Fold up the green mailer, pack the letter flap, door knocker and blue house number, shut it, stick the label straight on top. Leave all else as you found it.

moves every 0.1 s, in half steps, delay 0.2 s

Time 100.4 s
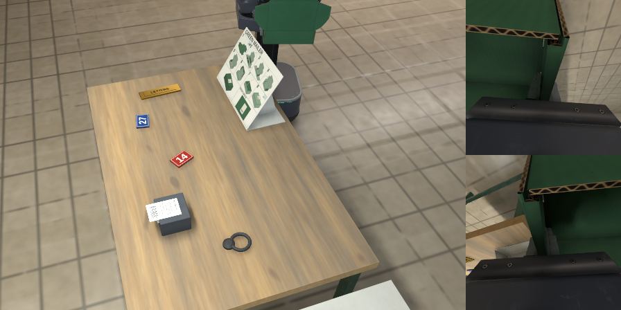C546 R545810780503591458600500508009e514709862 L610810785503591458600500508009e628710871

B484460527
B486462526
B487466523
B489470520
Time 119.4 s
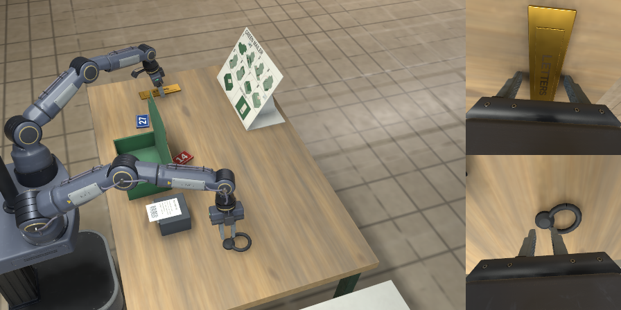C546 R501818469509597478594500534013e417750482 L419831684519598507463500593063e354760623

R417464522499438502500 L466460421500528500460
R405482525500436500500 L458474400499534502460
R390490530500432500500 L454474387500538500500
R377496535499426502500 L447474378500542500500
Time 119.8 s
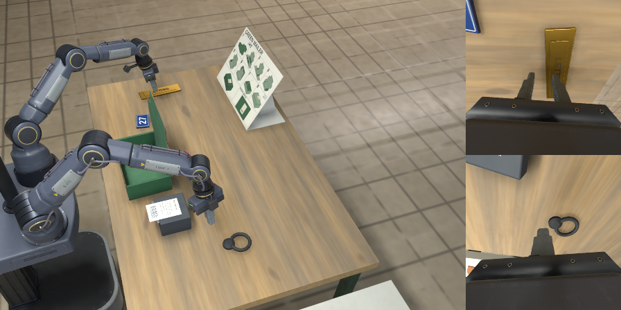C546 R484808474518597484568500573000e399726479 L413821669520598504480500598018e344740617

R372498537499424502500 L444474375499544502500
R371498535499424502500 L447474374499544502500
R368498536499422502500 L447474374499544502500
R371500535501424503500 L446474375499542502500
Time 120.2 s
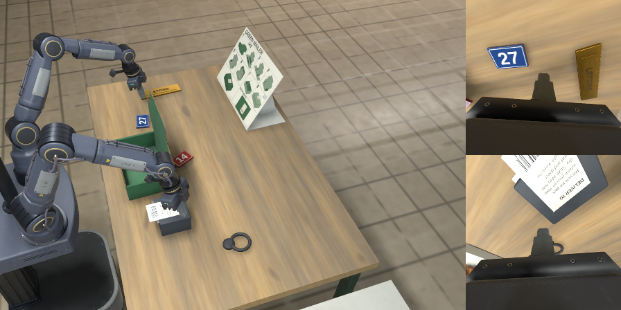C546 R458807482524597495520500598000e378713466 L403815644521598499511499599000e330724608

R370500536501422503500 L446474375497542501500
R390498530499436502500 L450474372497544501500
R440498514500468500500 L459478374499544502500
L483486376499544502500
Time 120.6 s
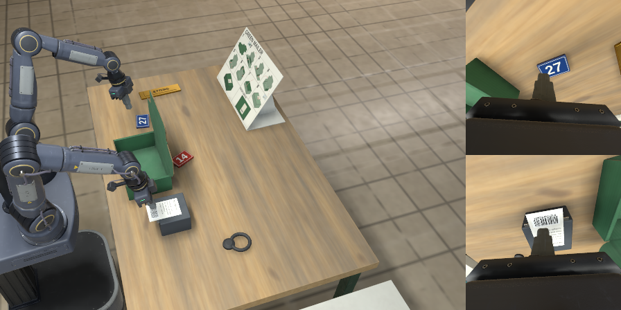C546 R433807489524597508468500595000e362710449 L392810618519598492540499592000e316715599

R500502500501500503500 L514496374499544502500
L536502374497542501500
L546504370497544501500
L545504372498544499500
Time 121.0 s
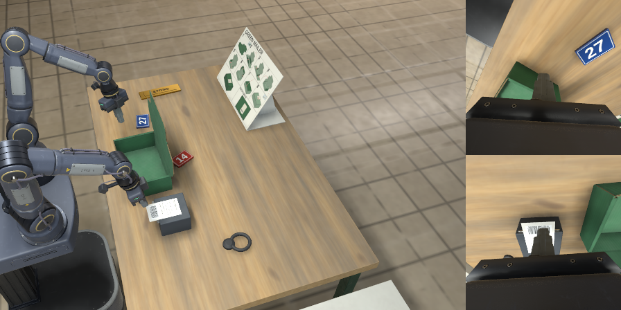C546 R431808490523597509464500593000e361710448 L393809592515598487567500575000e315714596

L545502373500542500500
L545502373500542500500
L545504372498544499500
R498498499 L537504396498534499500
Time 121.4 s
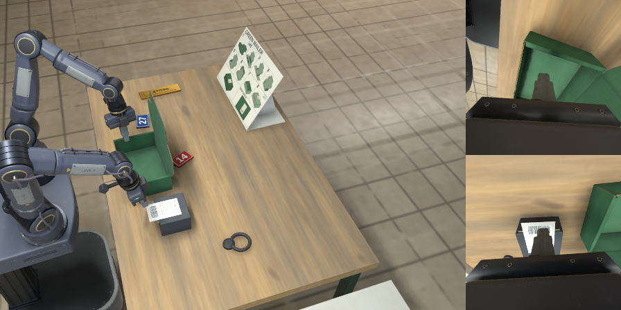C546 R431808489523597509464500593000e361710448 L403810565510598483586500550000e330716594

L518500447498518499500
hold
hold
hold
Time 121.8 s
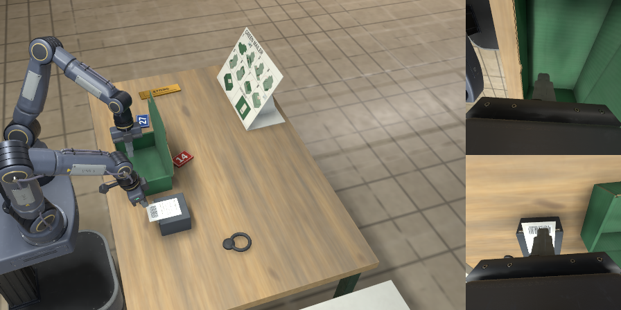C546 R431807489522597509464500593000e361710448 L408810551507598481594501535000e339718591

hold
R549500486498532499540 L494498552500482500540
R599500470498564499540 L487496603500464500540
R623504465498580499540 L485494633500454500540
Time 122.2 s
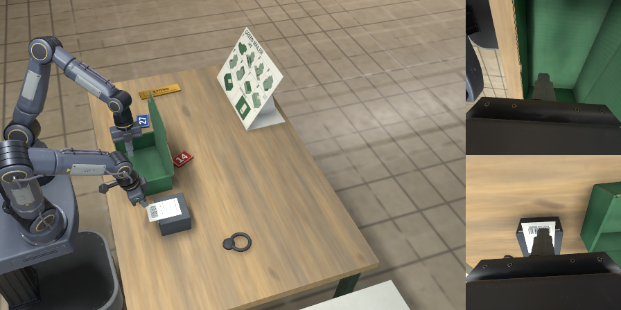C546 R434807488523597507471500596000e363710450 L408810554508598481592500539000e338718592

R622506462499582497540e582518595 L483494627500456500540
R622514462499584497540 L483494627502456501540
R621524464500582496540 L483496627502456501540
R618534463500582496532 L485494628500456500540
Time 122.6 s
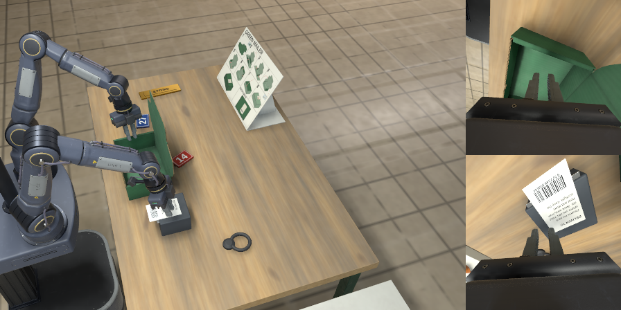C546 R460809481523597492528501596032e380713469 L405809581513598484575500566029e327716596

R616536462499582497500 L486494626501456498536
R612534465499580497500 L489498624503456499500
R606532469499574497500 L495504615502458501500
R587528474499562497500 L501508596500466500500
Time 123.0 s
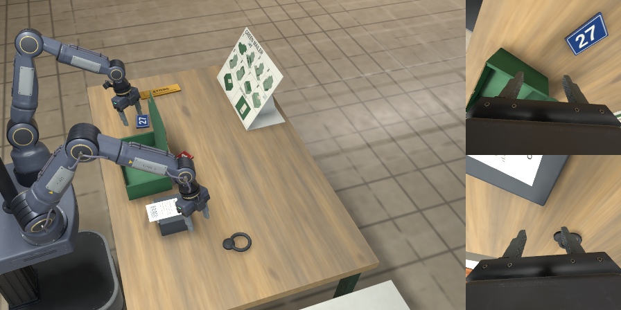C546 R484816474516597479576501565064e402730484 L402808608518598490550500586080e322717600

R565522480499548497500 L505510571500474500500
R553516483500538496500 L506510557502480501500
R550514484499536497500 L508510553502480501500
R538512488501528498500 L513514568500476500500
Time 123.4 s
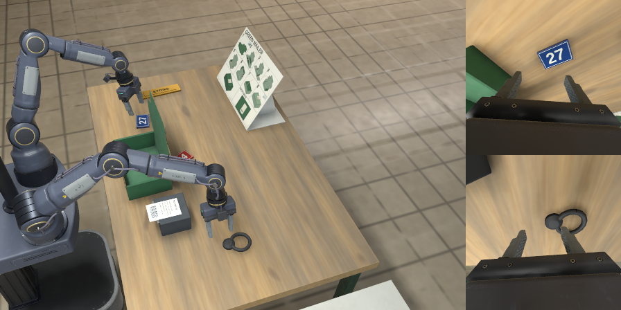C546 R500821469508596474595501531064e418751485 L403811625519598493531500595080e325719603

R518508494 L516520596500466500500
L519524614501458498500
L520526623501456498500
L521526626501456498500
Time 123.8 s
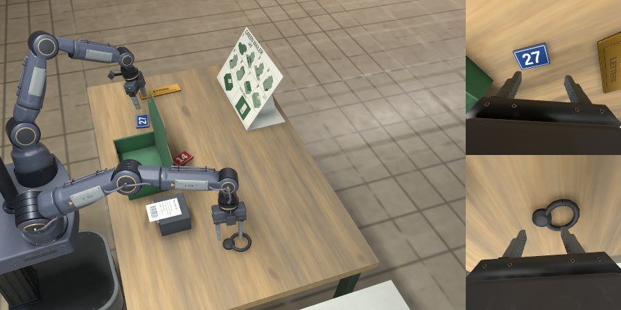C546 R505823468505596473598500519064e423762482 L407815643520598498509500600080e332725608

L521526621500456500500
L522526624502454501500
L522526624503456499500
L516518596503466499500
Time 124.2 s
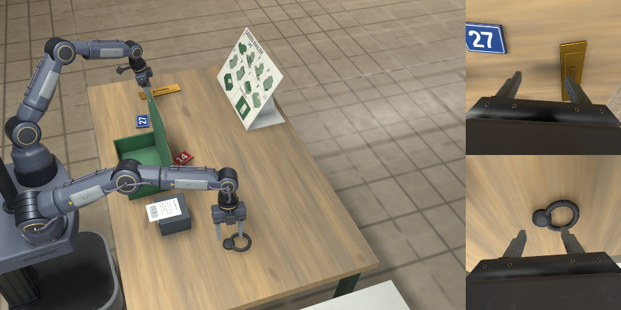C546 R505823468505596473598500519064e423762482 L411820669519598504477501597080e343739617

L506510548501482498500
R497498497
hold
L501496498
